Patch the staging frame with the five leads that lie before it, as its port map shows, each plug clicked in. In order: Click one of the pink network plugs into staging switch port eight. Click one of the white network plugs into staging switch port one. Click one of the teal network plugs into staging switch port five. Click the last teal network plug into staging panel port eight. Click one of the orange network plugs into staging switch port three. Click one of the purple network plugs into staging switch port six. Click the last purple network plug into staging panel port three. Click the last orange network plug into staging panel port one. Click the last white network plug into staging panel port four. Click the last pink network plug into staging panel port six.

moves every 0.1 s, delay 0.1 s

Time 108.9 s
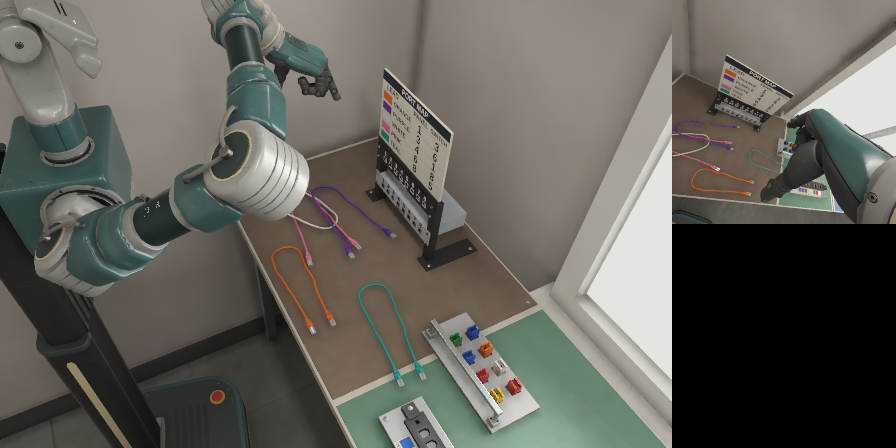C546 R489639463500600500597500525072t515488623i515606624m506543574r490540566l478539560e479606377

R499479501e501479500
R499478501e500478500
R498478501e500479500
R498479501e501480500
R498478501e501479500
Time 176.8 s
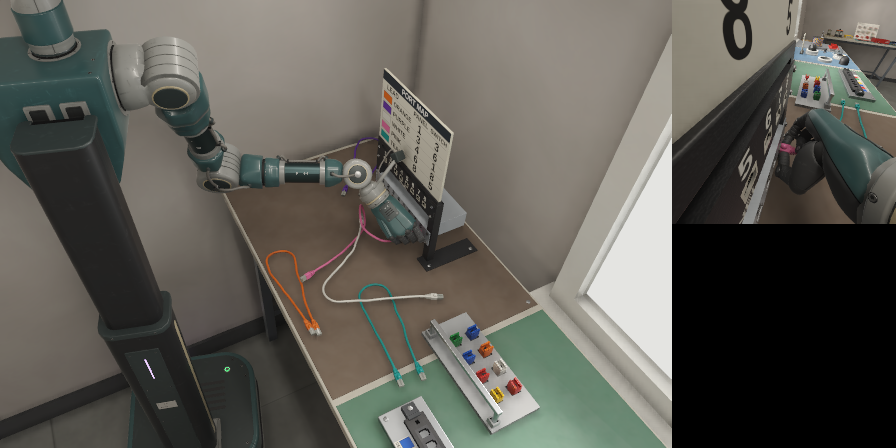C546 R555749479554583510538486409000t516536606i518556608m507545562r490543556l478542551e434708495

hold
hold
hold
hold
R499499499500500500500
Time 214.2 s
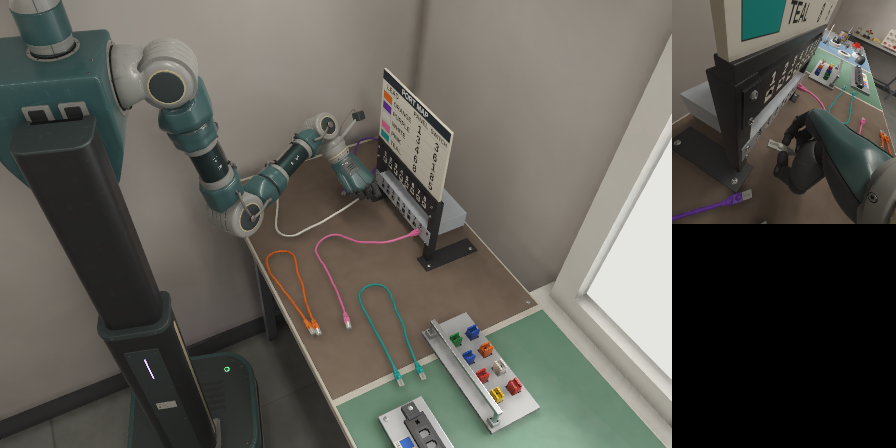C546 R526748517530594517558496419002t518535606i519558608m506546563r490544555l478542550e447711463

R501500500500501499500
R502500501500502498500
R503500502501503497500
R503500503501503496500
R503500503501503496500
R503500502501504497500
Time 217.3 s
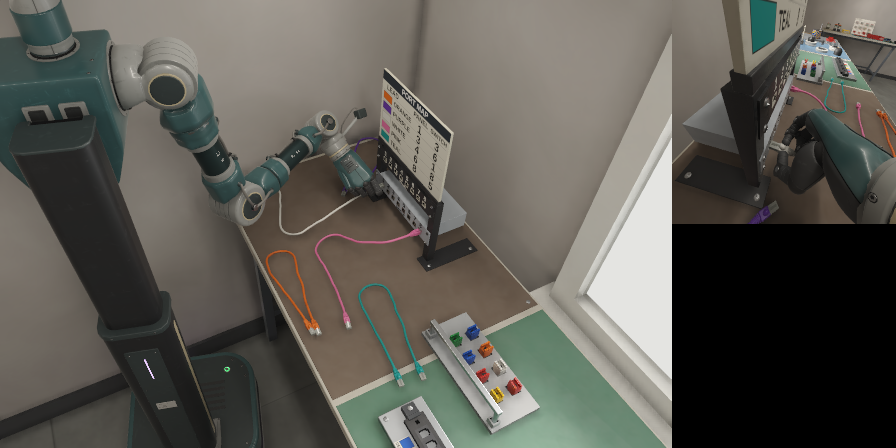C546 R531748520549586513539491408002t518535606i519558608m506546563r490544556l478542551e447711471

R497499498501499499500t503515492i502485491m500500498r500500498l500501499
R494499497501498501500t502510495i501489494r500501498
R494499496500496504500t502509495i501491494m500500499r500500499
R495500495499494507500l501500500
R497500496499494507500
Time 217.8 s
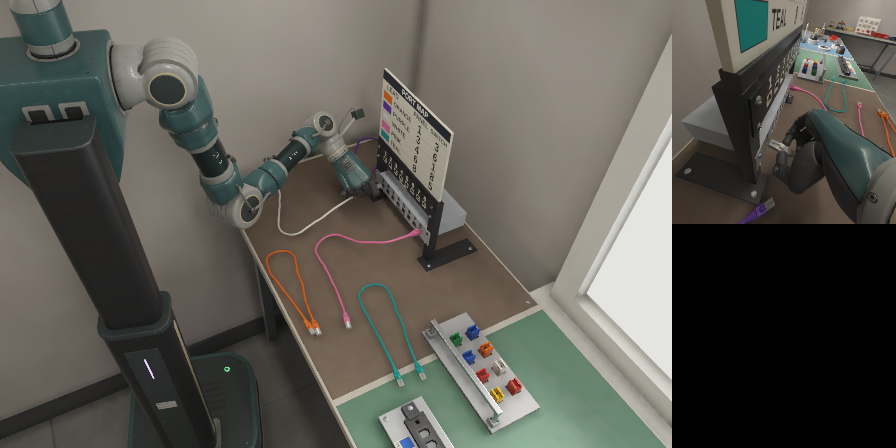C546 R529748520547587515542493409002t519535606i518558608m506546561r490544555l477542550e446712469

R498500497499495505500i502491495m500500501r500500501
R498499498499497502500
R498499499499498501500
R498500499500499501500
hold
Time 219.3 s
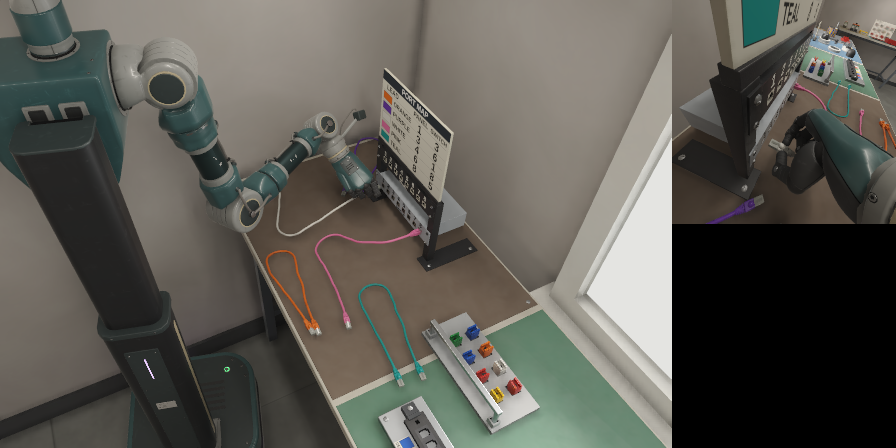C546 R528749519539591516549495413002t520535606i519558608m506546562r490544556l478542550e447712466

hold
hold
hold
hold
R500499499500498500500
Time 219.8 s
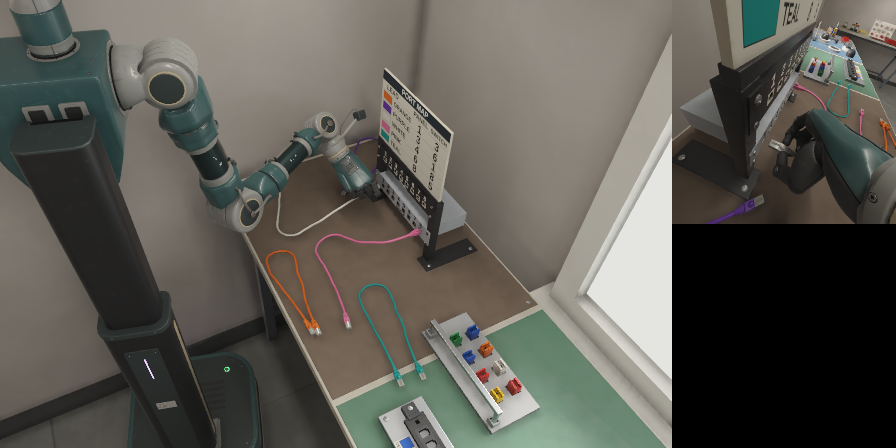C546 R528749519539591516549495413002t519535606i519558608m506546562r490544556l478542551e447712466

R501499500500495499500
R502499500500493499500
R502499501500492499500
R503499500500492498500e508498488
R503500500500492498500
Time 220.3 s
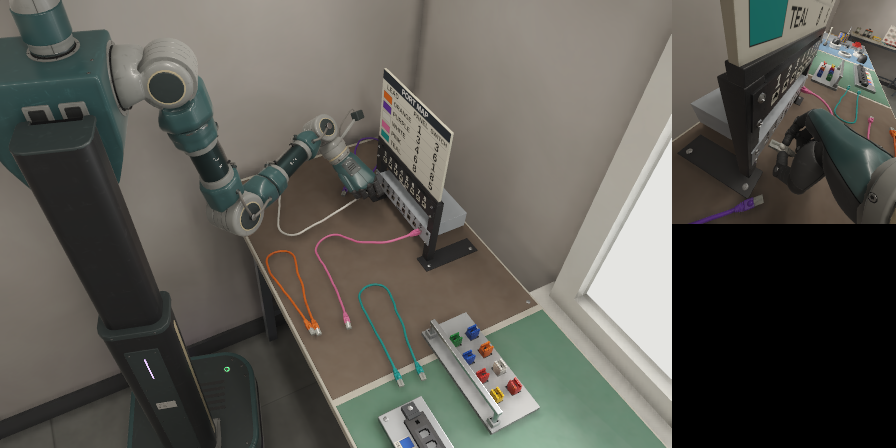C546 R529748520538590520558493419002t518535606i519558608m506546562r490544556l478542551e447711463

R503500500500494498500e510497489
R501499500
R501500499
R501501498
R501502498
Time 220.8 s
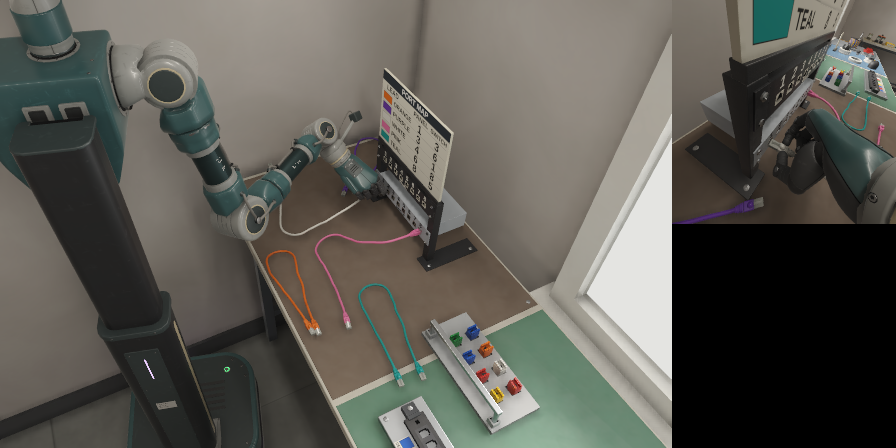C546 R531749520539590522563492423002t518535606i519558608m506546562r490544556l478542551e450710459

R501501497
R500501498499501501500
R499500499498503502500
R499498501498504503500
R499498501498505504500
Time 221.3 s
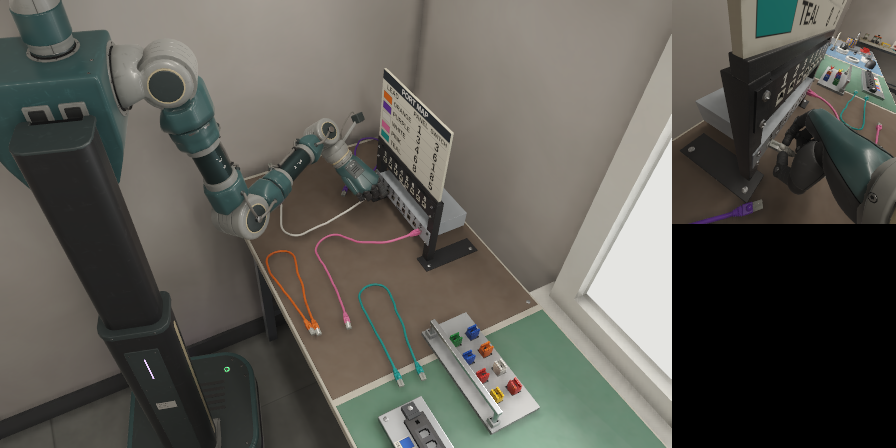C546 R531749519538591520561492421002t518535606i519558608m506546562r490544556l478542551e451710460

R499498502499505503500
R499497502501506500500
R500497502502505498500
R500497502502503497500
R501498502
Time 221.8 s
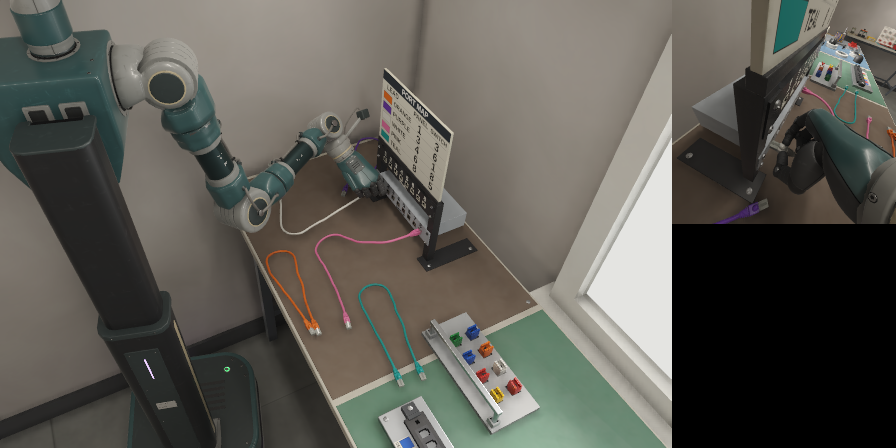C546 R531749520538591517554493416002t518535606i519558608m506546562r490544556l478542551e451711465

R502499501501500498500
R503499501501499497500
R503499501502499497500
R503499502502500497500
R503499502502500497500t501511494i502490494
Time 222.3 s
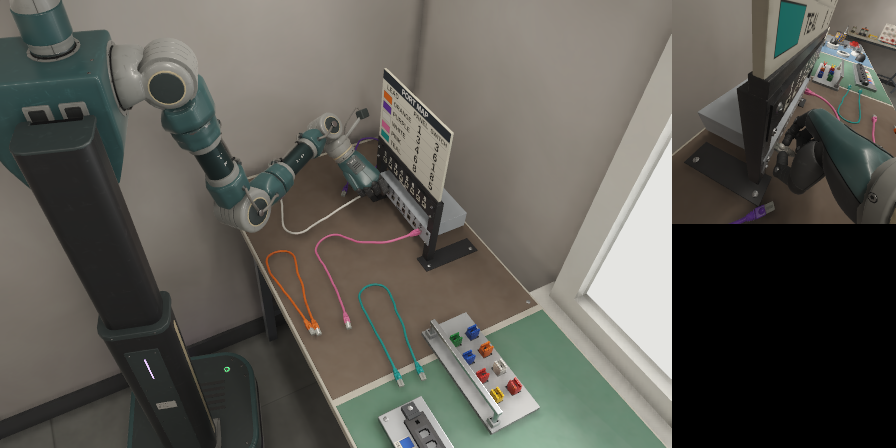C546 R533748522542589520554493416002t518535606i519558608m506546562r490544556l478542551e451711465

R503499501t501509495
R502499501t501510495
Rt501513493i501488492
Rt502515492i502486491
Rt502517491i503484490
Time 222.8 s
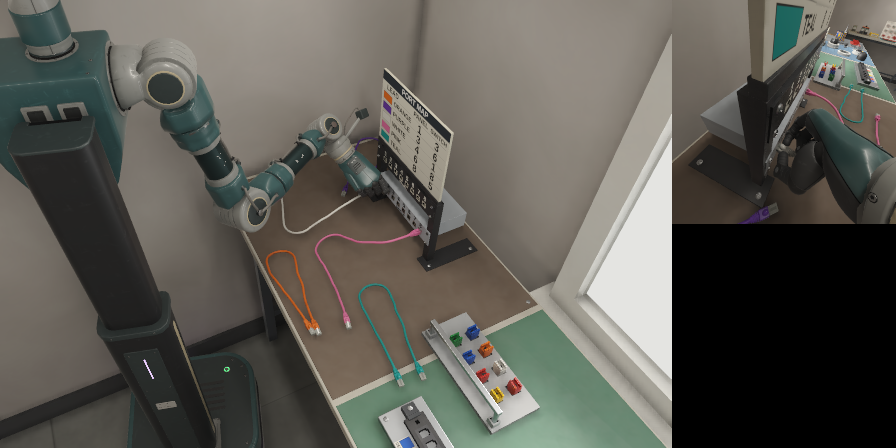C546 R534748522543588520554493416003t517535606i518558608m506546562r490544556l478542551e451711466

Rt503519489i504482488
Rt503521487i504481487
R503499501
R504499502
R506499503
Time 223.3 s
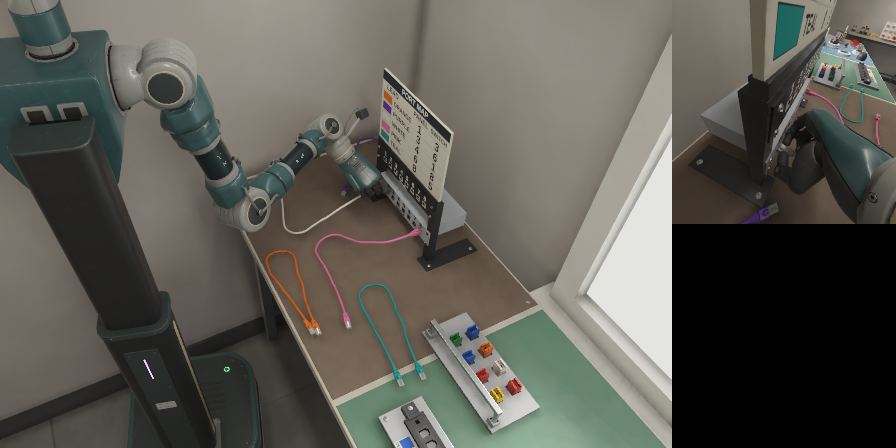C546 R534748522543588520554493416002t517535606i519558608m506546562r490544556l478542551e451711466

R507499503
R508499504
R508499504
hold
hold
R504499502
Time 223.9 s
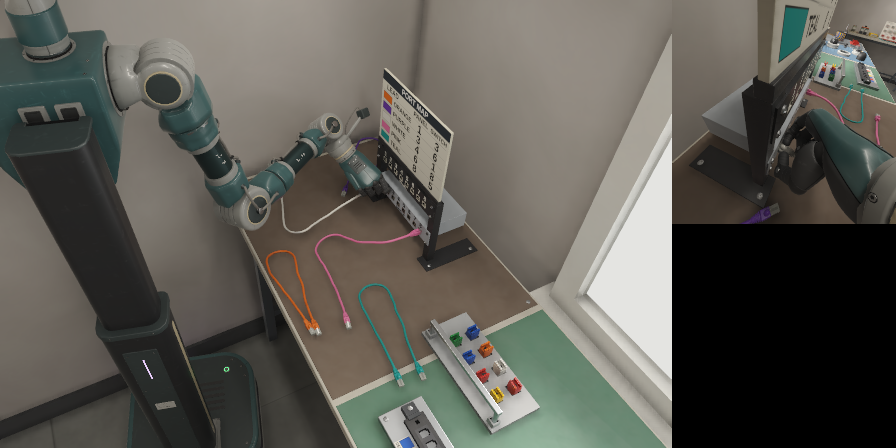C546 R534748522543588520553493416002t517535606i518559608m506546562r490544556l478542551e452710467

R501500500
R499500499
R497500497
R496499497
hold
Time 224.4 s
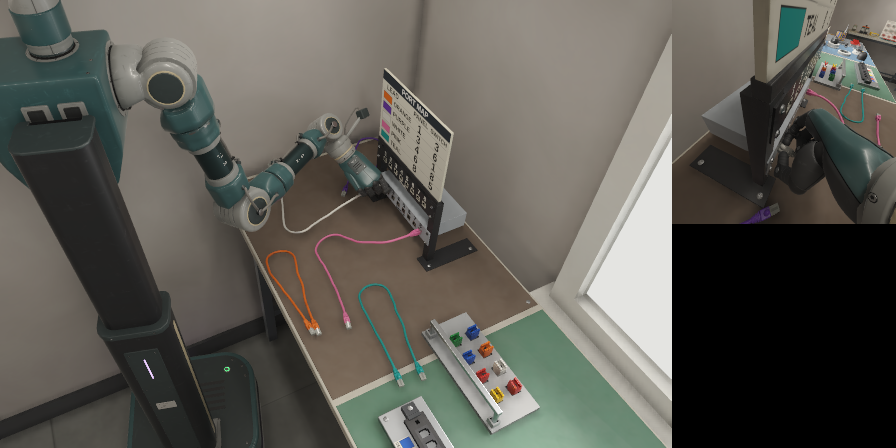C546 R534748522544588521554493416002t517535606i519559608m506546562r490544556l478542551e451711466

hold
Rt502516491i503484490
Rt501506497i501494497
Rt500499500i500501500
hold
R498500498t499498500i500502500
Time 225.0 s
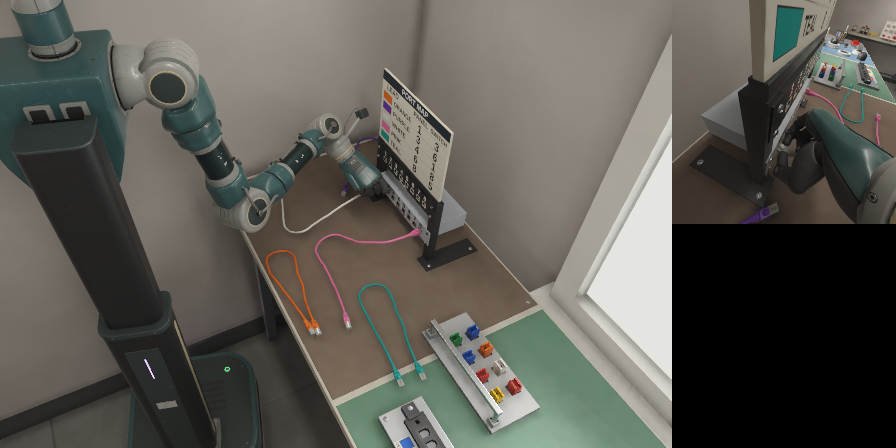C546 R534748522544588521554493416003t518534607i519559608m506546562r490544556l478542551e450711465

Rt499497501i500502500
Rt499497500i500503500
Rm500500501r500499501l500499501
Rt500500499m500498506r500498503l501498503
Ri499501499m500498507r500498506l501498505
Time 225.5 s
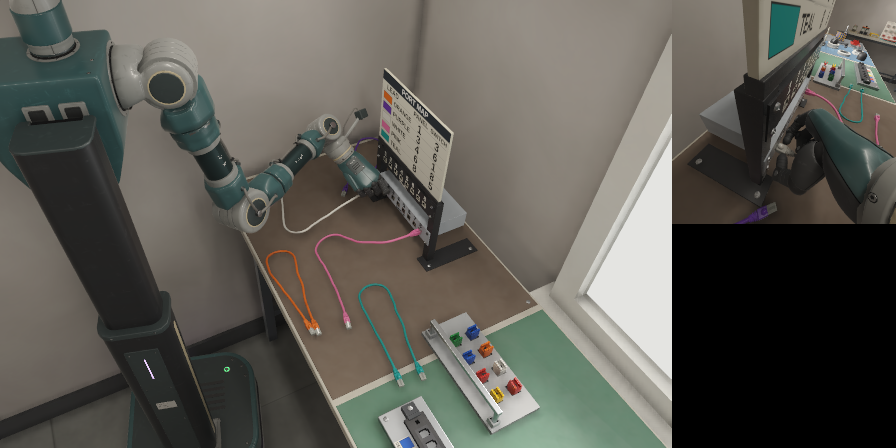C546 R533748522543588521554493416009t517530607i519563609m506546562r490543556l478542551e450711465

R499498499i499500499m500498507l501499503
R496491497m500500506r500500502l501498503e503499496
R492484496m500500502r500500502l501498503
R483482498501495501500m500500502
R475486502501490502500m500500502r500500502
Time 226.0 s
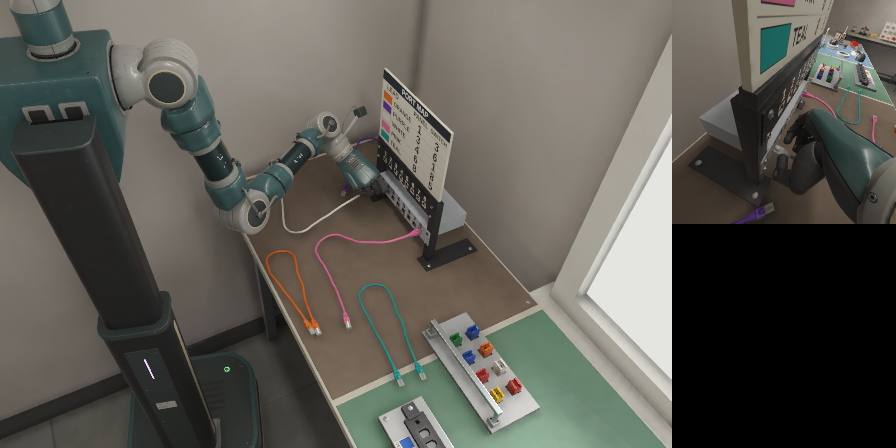C546 R532745521543588521554493416007t517531606i518563608m506543572r490541562l479538557e450711463

R472493508501486503500r500500502l500501501e496500480
R474499515501483503500e511495478
R476503518501482504500l500501501e518493479
R477505518500481504500r500499501e513494484
R479510516500481503500e506496486
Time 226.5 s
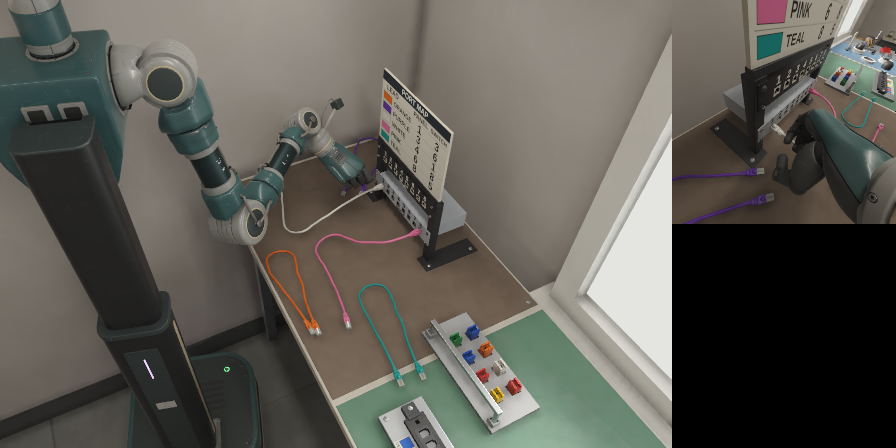C546 R519742527532589531573497432007t517531606i518563608m506543574r490541565l479539559e451710453

R482516512500481503500r500499501e504496485
R487523506501482502500e505495482
R492527502501483501500
R495527500501485500500
R496523500501487500500
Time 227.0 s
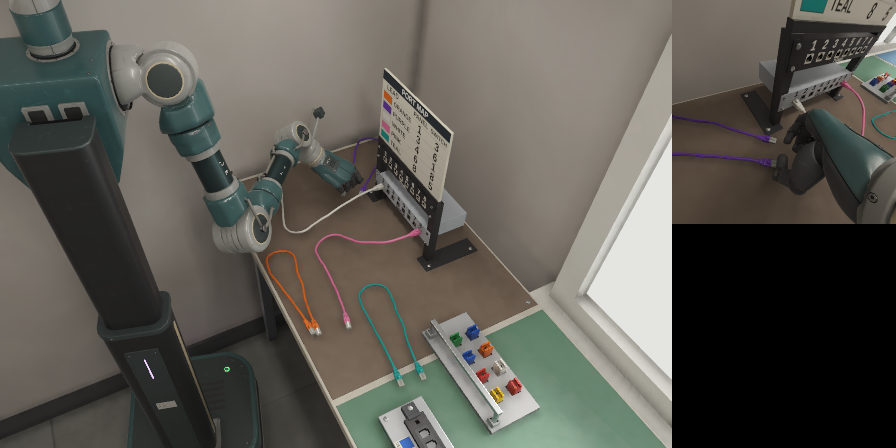C546 R510752533517591539592500460007t517531606i518563608m506543574r490540566l479539559e454707445

R497516500500491500500
R498510500500494500500
R498506500
R499503500500498500500
R499501500
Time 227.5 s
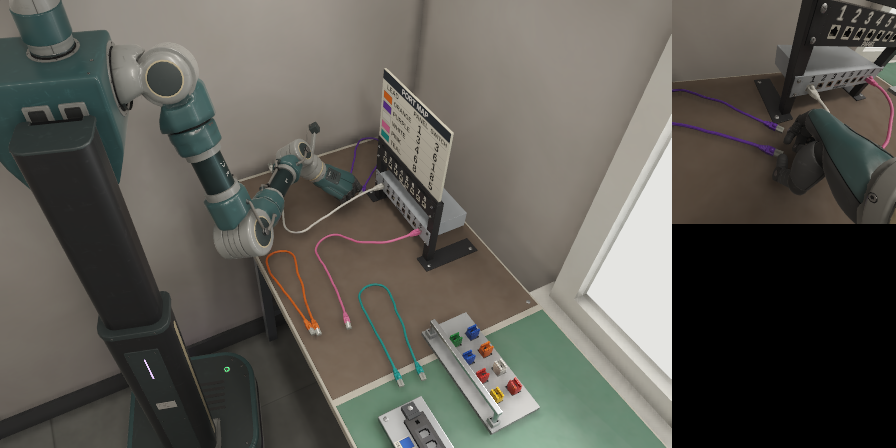C546 R509760534511591541597500474007t517531606i518563608m506543574r490540566l479539559e455706441

hold
hold
hold
R499500501
R500501503
R500501504
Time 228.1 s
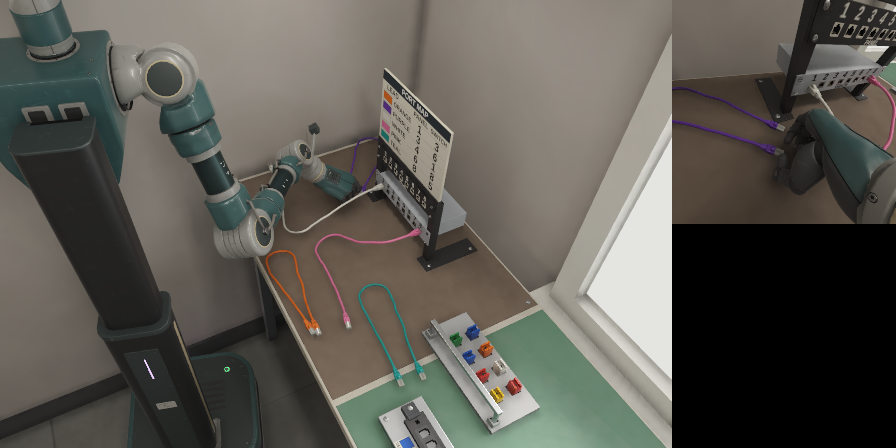C546 R509761534510591541597500475007t517531606i518563608m506543574r490540566l479539559e455706441

R501501505
R500501505501499500500
R500501505
R500501504e505499505
R501502505
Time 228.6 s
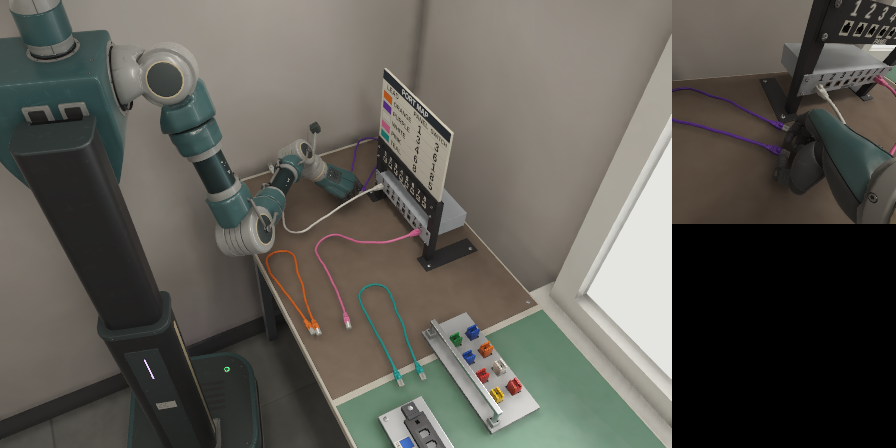C546 R510762537510590542597500476007t517531606i518563608m506543574r490540566l479539559e456706443

R500503504
R500503504
R499503503
R500504502
R499505501
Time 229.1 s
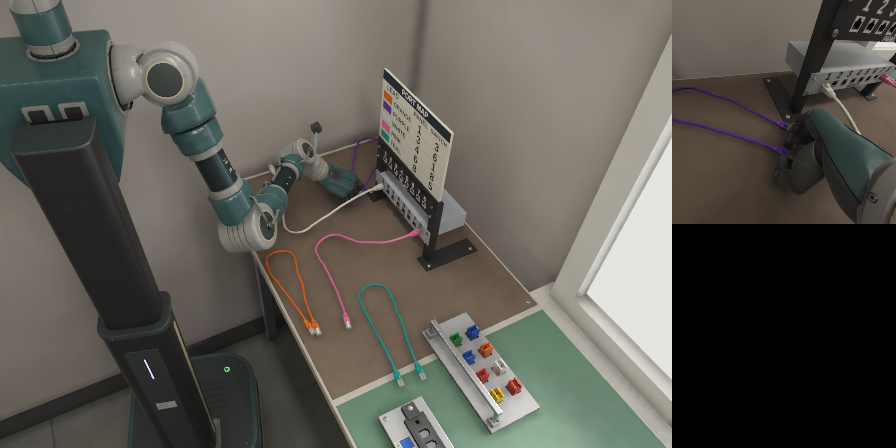C546 R510764539510590542597501476007t517531606i518563608m506543574r490540566l479539559e457706446

R499505501
R499505500
R500505499
R499505499
R499505500
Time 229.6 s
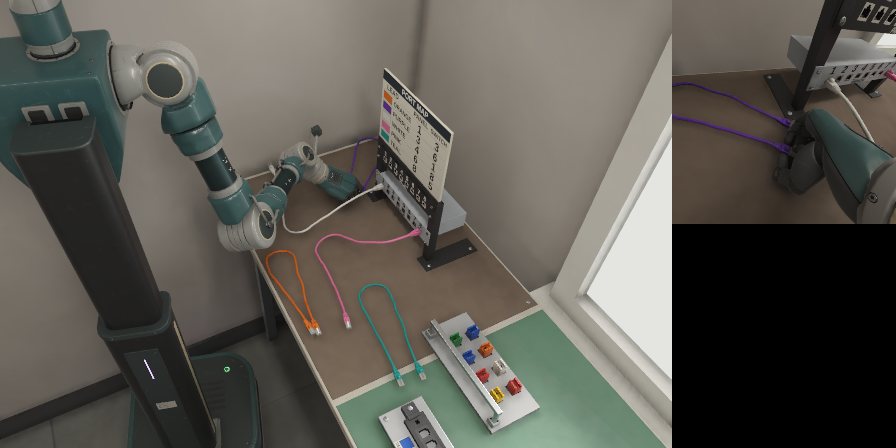C546 R510766539510590542597500476007t517531606i518563608m506543574r490540566l479539559e456707447

R499499500
Ri500500501
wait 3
R499500499
hold
Rt500505500i500495500
R498500500500500501500
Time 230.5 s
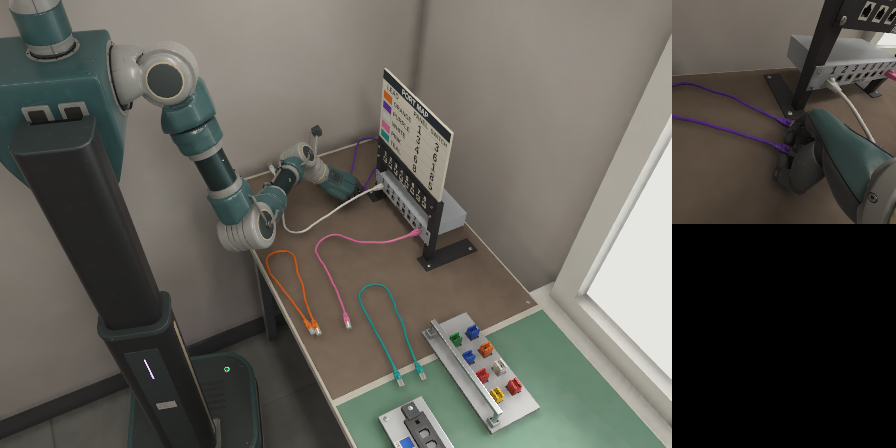C546 R510766539510590542597500476007t517531606i518563608m506543574r490540566l479539559e456707447

Ri500495500
R499500500t500498500i500499500
Rt502506496i502492495m500500499r500500498l500500499
Rt502515491i503485491m500500497r500500497l500500497
R499500500t503519488i504482488m500500497r500500497l501500497
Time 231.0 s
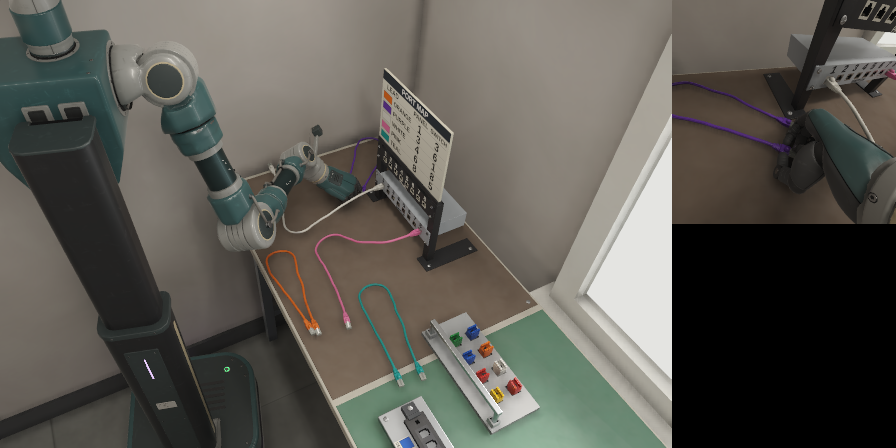C546 R510766539509591541597501476001t518534606i519559607m506543573r490540565l479539559e456707447

R499500500t501514492i502486491m500500497r500500497
R499501500t501511495i501488494m500500497r500500497l501501498
Rt500508496i501491495m500500497r500500497l500500498
Rt501511494i502489494m500500497r500500497l500500498
Rt501513493i503487493m500500497r500500497l500500498
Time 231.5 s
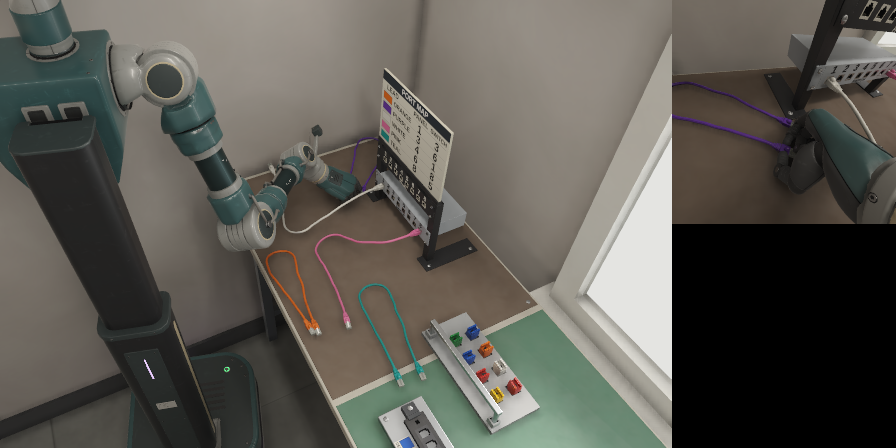C546 R510766539509590542597501476001t518535606i518559608m506543568r490540561l479540555e456707447

Rt501515491i503485491m500500497l500501498
Rt502517490i502483489m500500497r499501498l500501498
Rt501512494i498488493m500501498l500501498
R499501499i501487492r500501499
R499502499500500500500t503515492i503485491m500501499r500501499l500501499
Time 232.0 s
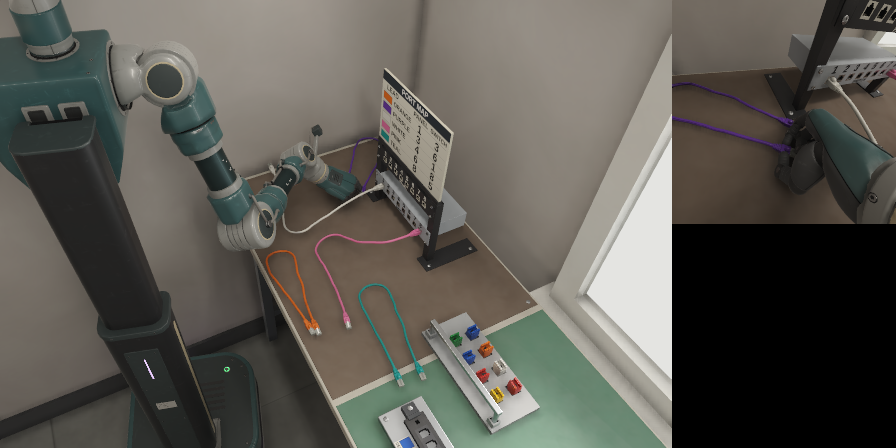C546 R510766540509590542597501476001t516535606i518559608m506544564r490541557l478541552e456707448

Rt503517490i503483489m500501499r500502499
Rt504520488i503481487
R496500499
R491498498
R483498496500499500500
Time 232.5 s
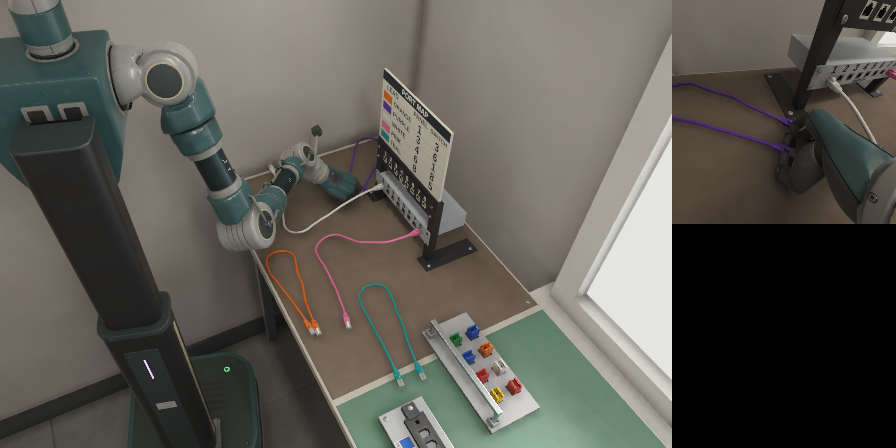C546 R510766539509590542597501476002t517535606i519558608m506545562r490542556l478542551e456707447

R477497495500498500500t503518489i503483488
R474498493500498500500t502514493i502486492r500501499e495499489
R473498493500498500500t502509495i501491494m500501499l500501499e502496488
R474499494t502508496e502496489
R474500494500498500500e501496490
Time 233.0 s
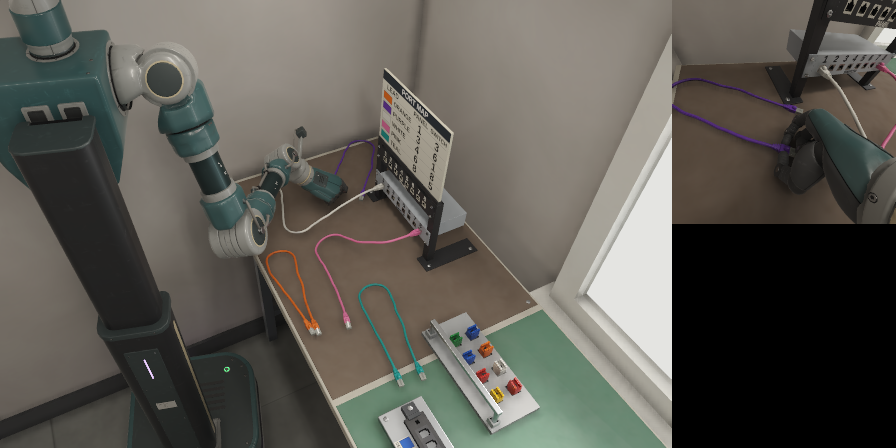C546 R498766536508590542598501479002t517535606i519558608m506546562r490543555l478542550e453706441

R477501495i502491495m500499501l500499501e503497492
R483501496e506497495
R490501498500499500500e505498498
R494501498e502498498
R496501499
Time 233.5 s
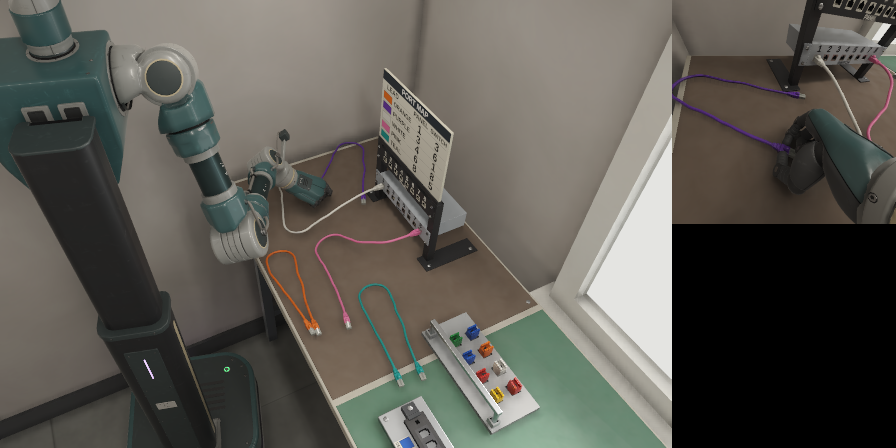C546 R489766535507590542598501481002t519534606i519558608m506545562r490543555l478542551e454705439

R497501499
hold
hold
Rt500506497i501494497
Rt500502499i500498499
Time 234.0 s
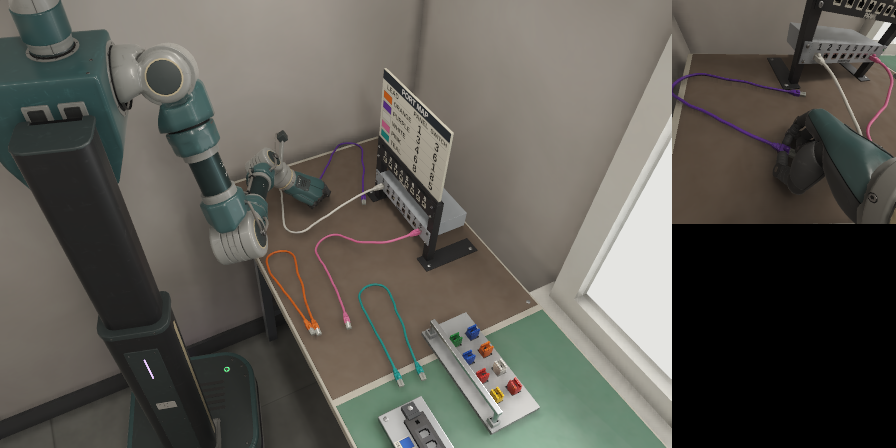C546 R488767534507590542598501481002t519534606i519558608m506545563r490543555l478542551e453705438

Rt500499500i500501500
Rt500498500i500502500
Rt500498500i500502500
Rt500497500i500503500
hold
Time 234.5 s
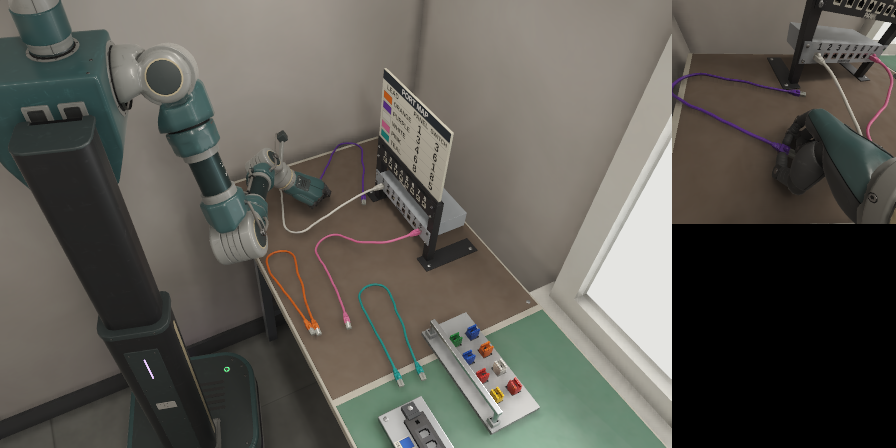C546 R488767534507591542598501481005t519532606i519560607m506545563r490543555l478542551e454705438

Rt500499500
R499498500i499502501
R499493500t500501500
R499488500m500499502r500499502l500500501
R499487499m500499506r500499504l501499504
